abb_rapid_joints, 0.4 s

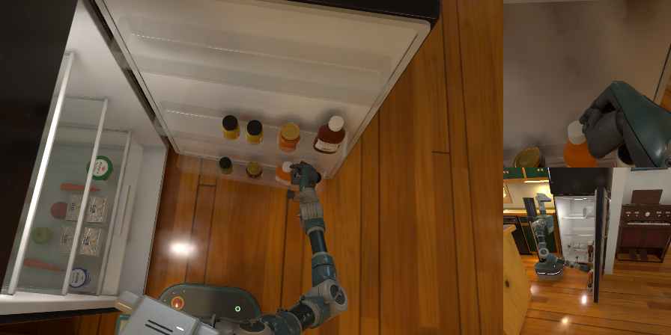R joints 23 39 -41 61 -135 -3 -130, 649 -269 352, 49 52 -70, 86 -43 29, 0, tips 21 44 80, 17 47 124, 6 43 74, -10 41 67, -22 38 60. Torso joints 345. Camera 169 -165 1827, 30 3 -95, 9 -100 0
MoveAbsJ [22.5,39.0,-41.4,61.5,-135.2,-2.8,-130.0], vmax, fine, tool0;
g_MoveTo 0.0;
Set_thumb [20.9,44.3,80.1];
Set_index [17.2,47.4,124.4];
Set_middle [5.9,43.3,74.1];
Set_ring [-10.0,40.5,66.5];
Set_little [-22.1,38.4,59.5];
Set_torso [344.5];

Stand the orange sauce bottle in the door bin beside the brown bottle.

MoveAbsJ [26.1,49.1,-56.3,63.3,-127.1,-5.5,-116.1], vmax, fine, tool0;
Set_thumb [21.6,43.8,80.3];
Set_index [17.2,47.5,125.3];
Set_middle [5.9,43.1,74.9];
Set_ring [-9.8,40.1,66.8];
Set_little [-22.1,38.5,59.4];
